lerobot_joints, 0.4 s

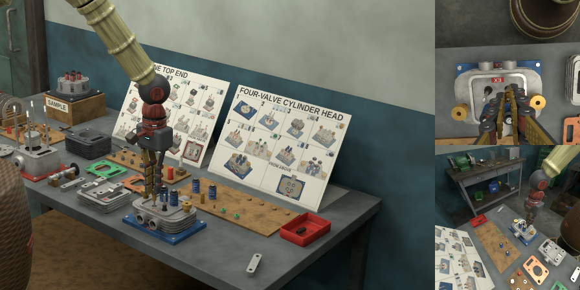R joints -13 11 38 98 1 34 -37, 519 114 119, -1 0 -100, -75 66 1, 7. Torso joints 252. Base. Camera 596 -1530 929, 5 92 -38, 100 -4 3
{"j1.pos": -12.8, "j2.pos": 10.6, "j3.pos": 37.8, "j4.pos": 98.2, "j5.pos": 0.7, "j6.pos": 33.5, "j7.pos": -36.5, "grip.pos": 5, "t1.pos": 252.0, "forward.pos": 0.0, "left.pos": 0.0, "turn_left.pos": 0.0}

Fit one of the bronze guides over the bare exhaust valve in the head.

{"j1.pos": -12.9, "j2.pos": 13.4, "j3.pos": 39.8, "j4.pos": 97.2, "j5.pos": 0.4, "j6.pos": 29.3, "j7.pos": -36.2, "grip.pos": 0, "t1.pos": 252.0, "forward.pos": 0.2, "left.pos": 0.0, "turn_left.pos": 0.0}
